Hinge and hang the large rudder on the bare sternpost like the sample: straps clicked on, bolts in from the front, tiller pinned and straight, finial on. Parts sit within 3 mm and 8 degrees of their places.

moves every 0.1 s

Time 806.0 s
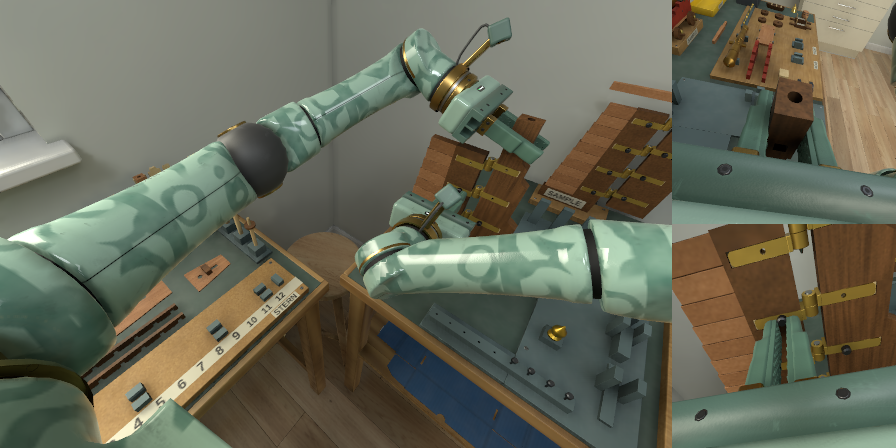C546 R552584346566507575575501434007e570544272 L568556333571531436433499426022e471555328

hold
R501499499
R500499499500500500510
R500499499500500500509
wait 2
R498499498
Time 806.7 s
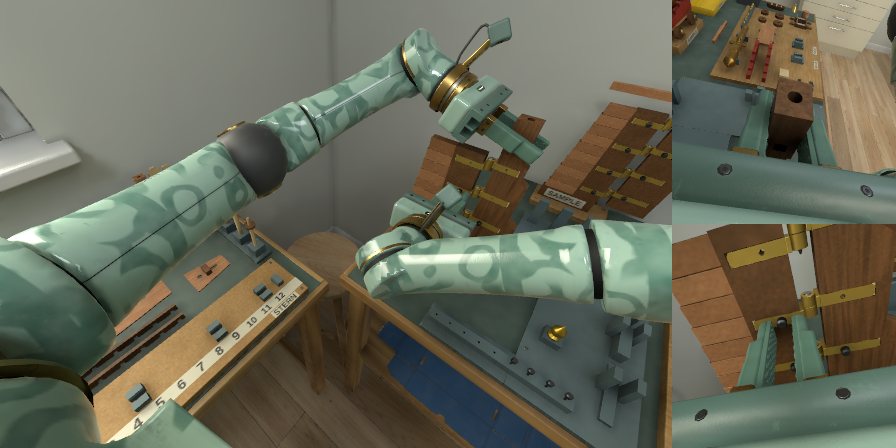C546 R552583346566507575575501434016e570544272 L568556333571531436433499425022e471555328

R495499494
R492499490
R491500488499500500500
R492501487498500502500
R495504481494501505500
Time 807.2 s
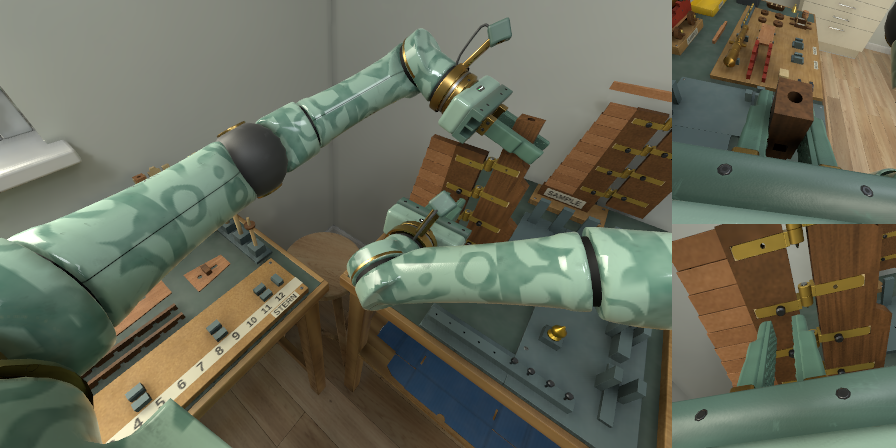C546 R549584341566509575575500434016e570546272 L568556333571531436433499426022e471555328

R498508474489501509500e515498495
R504512468484500514500e526493491
R510516465479500518500
R514518464476500521500
R515518463475500522500
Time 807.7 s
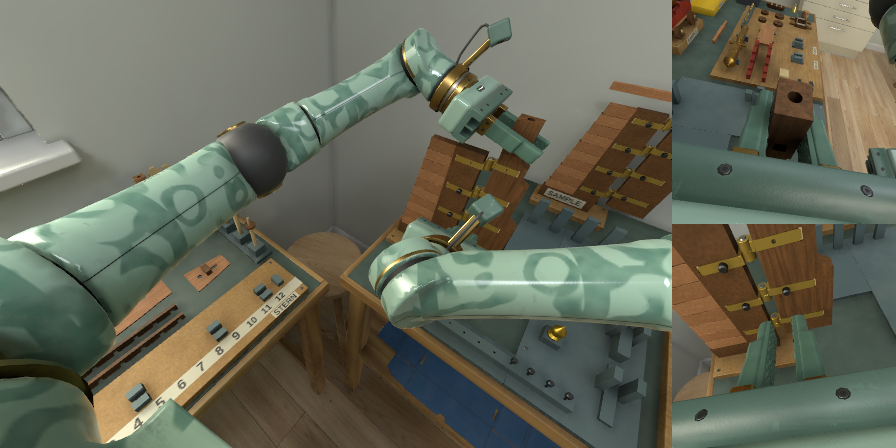C546 R552591325558548566575500434016e585544266 L568556333571531436433499425022e471555328

R515518462474500522500
R514518462474500522500
R514517462474500522500
R514516461474500522500
R513515460474500522500
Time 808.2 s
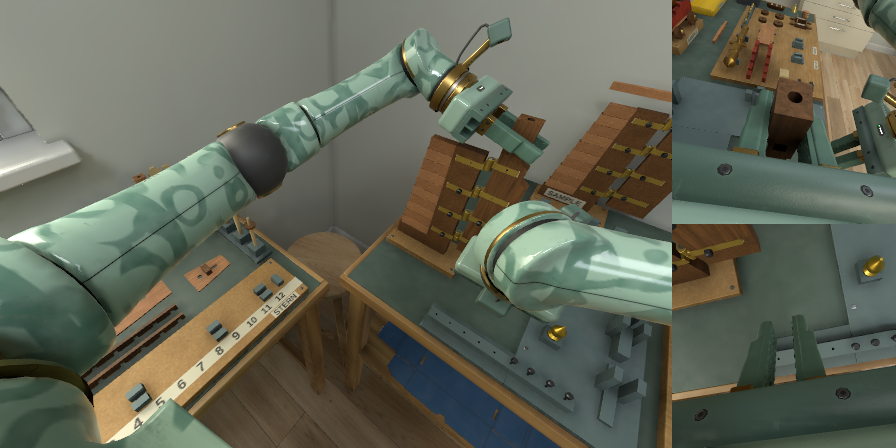C546 R559600306530589534575500434016e605546251 L568556333571531436433499425022e471555328

R512514460474500522500e526514468
R511515464476501521500
R510516468479501518500
R507518476484500513500
R504518484490500509500
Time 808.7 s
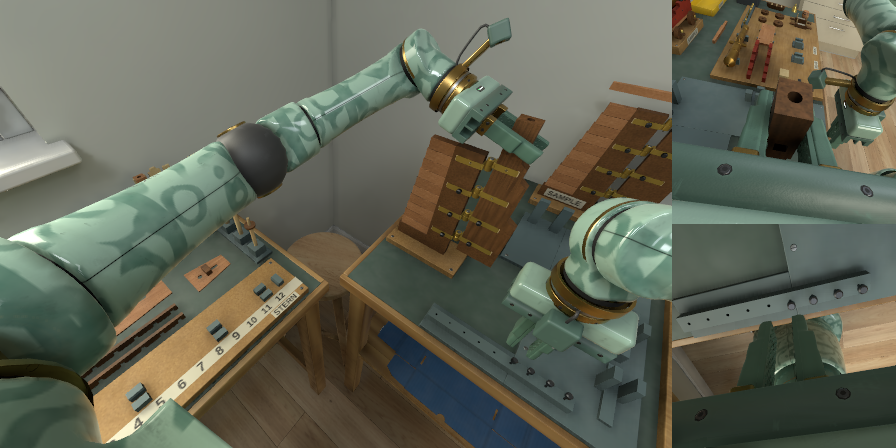C546 R564608290499600499575500434016e615553238 L568556333571531436433499425022e471555328

R502516493495500504500
R501511497
R499506499
hold
hold
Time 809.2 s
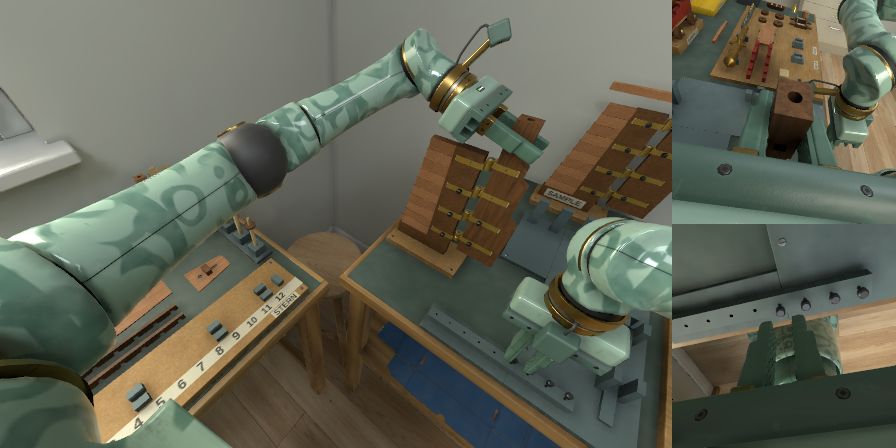C546 R565614287493599492575500434016e615557236 L568556333571531436433499425022e471555328

hold
R500505500
R500510501
R499509501
R499505500
R500502499
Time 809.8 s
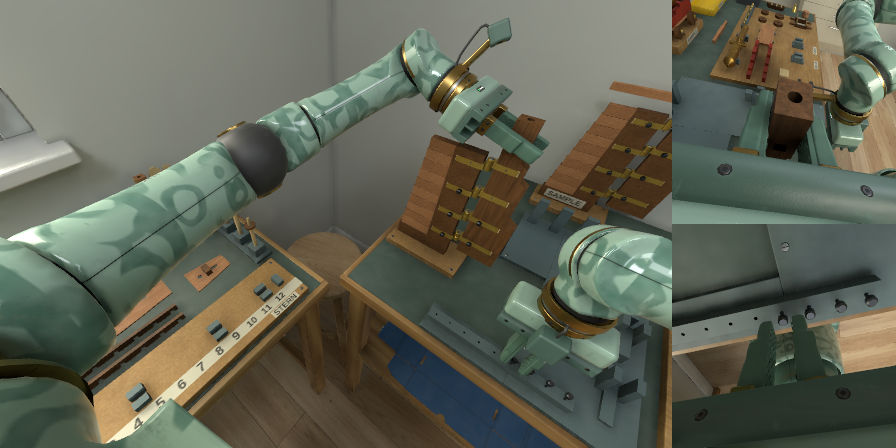C546 R565618287493599492575500434016e615559236 L568556333571531436433499425022e471555328

hold
hold
R499499500501500500484
hold
hold
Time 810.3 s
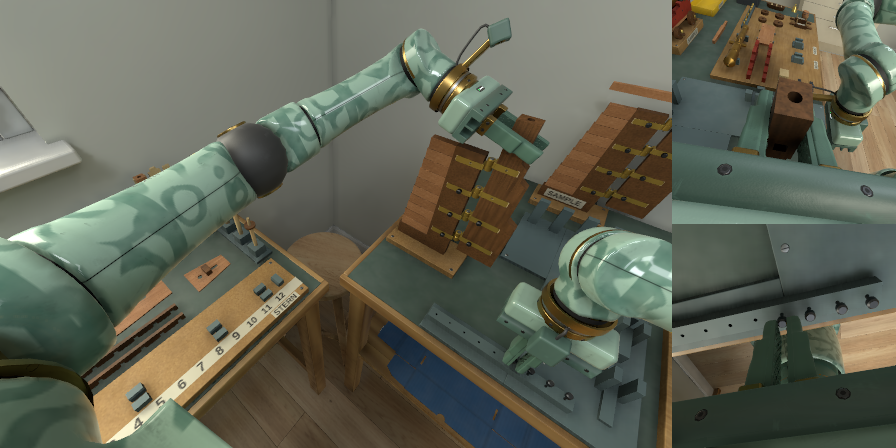C546 R565618287493600493575500434007e615560236 L568556333571531436433499425022e471555328

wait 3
R499494499
R499490499
R500487499
R500487499
R499488500
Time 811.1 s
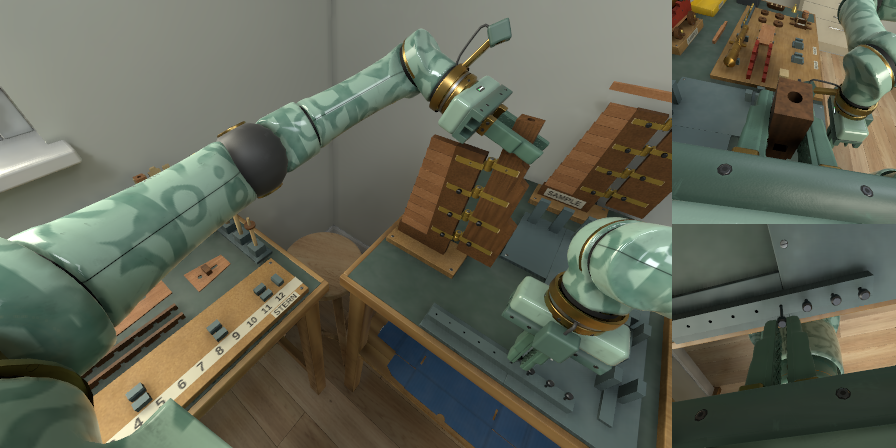C546 R565614287493600493575500434007e615557236 L568556333571531436433499425022e471555328

R499488503502501498500
R498486508506501494500
R496482513511500490500
R494481519516500486500
R493481525520501483500
